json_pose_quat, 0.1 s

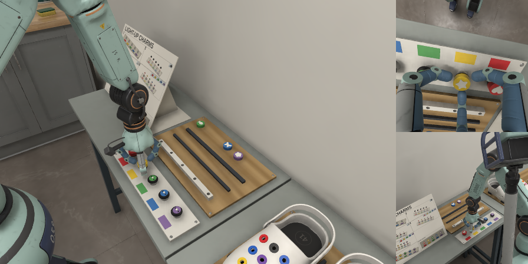R 346 112 18, 0 0 -100, 19 98 0, 39, tips 0 -28 133, 24 14 133, -24 14 133. Base. Camera 240 -521 640, 33 71 -63, 90 -43 -2
{"arm": {"position": [0.346, 0.112, 0.018], "rotation": [0.000, -0.097, -0.995, -0.001], "gripper": 0.039, "thumb": [0.000, -0.028, 0.133], "index": [0.024, 0.014, 0.133], "middle": [-0.024, 0.014, 0.133]}, "base": [0.000, 0.000, 0.000]}

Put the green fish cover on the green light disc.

{"arm": {"position": [0.346, 0.113, 0.028]}}
